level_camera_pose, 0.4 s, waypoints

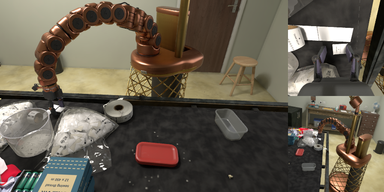R -450 595 726, 0 100 1, 20 -1 98, 58. Camera 608, 1 57 82, 100 -1 0
R387649432500600501520499598058

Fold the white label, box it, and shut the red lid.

R388647434500600500520500598058
